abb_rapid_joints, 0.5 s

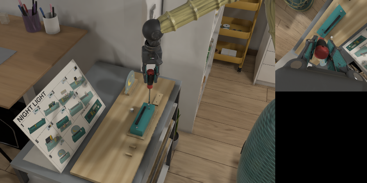R joints 151 16 40 103 -32 -66 100, 665 -22 244, 1 1 -100, 80 60 2, 31. Torso joints 517. Camera 174 845 1026, 41 -63 -66, -84 -54 0
MoveAbsJ [151.4,15.8,40.2,103.0,-32.3,-65.8,99.8], vmax, fine, tool0;
g_MoveTo 31.1;
Set_torso [517.0];

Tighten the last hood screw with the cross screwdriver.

MoveAbsJ [141.8,23.5,53.7,101.8,-43.9,-75.1,47.0], vmax, fine, tool0;
g_MoveTo 0.1;
